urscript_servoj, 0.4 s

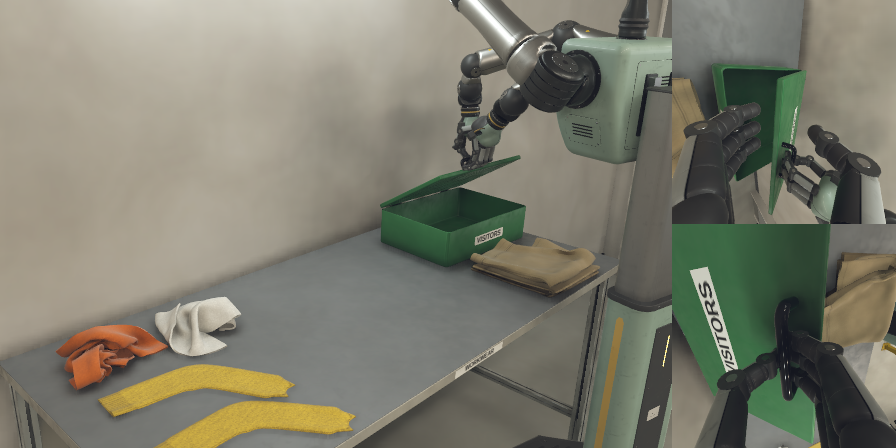R joints 103 1 -121 66 -71 30 -37, 584 -36 289, -14 -2 -99, -97 -18 14, 0, tips 0 -6 143, 23 0 145, 0 7 146, -23 0 145. L joints 125 3 -127 139 -73 -27 52, 467 108 353, 64 10 -76, 75 15 65, 55, tips 0 37 145, 23 -35 146, 0 -35 146, -23 -35 147. Torso joints 906. Base. Camera -944 1444 814, 80 -50 -34, -53 -85 2
servoj([1.7954, 0.0227, -2.1153, 1.1505, -1.2441, 0.5319, -0.6374]) # right
rq_move(255) # right
set_thumb([0.000, -0.006, 0.143]) # right
set_index([0.023, 0.000, 0.145]) # right
set_middle([0.000, 0.007, 0.146]) # right
set_ring([-0.023, 0.000, 0.145]) # right
servoj([2.1788, 0.0583, -2.2129, 2.4225, -1.2658, -0.4700, 0.9026]) # left
rq_move(145) # left
set_thumb([0.000, 0.037, 0.145]) # left
set_index([0.023, -0.035, 0.146]) # left
set_middle([0.000, -0.035, 0.146]) # left
set_ring([-0.023, -0.035, 0.147]) # left
set_torso([0.906])
set_base([0.000, 0.000, 0.0000])

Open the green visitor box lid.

servoj([1.8114, -0.0594, -2.1733, 0.9931, -1.2878, 0.6514, -0.7309]) # right
rq_move(254) # right
set_thumb([0.000, 0.002, 0.139]) # right
set_index([0.023, -0.002, 0.144]) # right
set_middle([0.000, 0.000, 0.143]) # right
set_ring([-0.023, -0.001, 0.143]) # right
rq_move(143) # left
set_thumb([0.000, 0.038, 0.145]) # left
set_base([0.000, 0.000, 0.0002])
